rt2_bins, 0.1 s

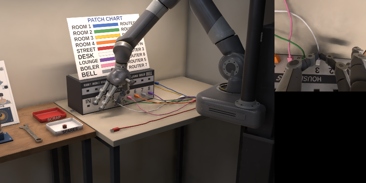R 592 159 52, 19 0 -98, 21 98 4, 0, tips 0 -16 175, 30 107 171, 0 6 177, -30 103 173. Base. Camera -507 1373 604, 60 -75 -29, -78 -62 0

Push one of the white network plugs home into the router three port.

0 123 129 127 128 128 128 255 128 128 128 128 128 128 128 128 128 128 128 128 128 128 128
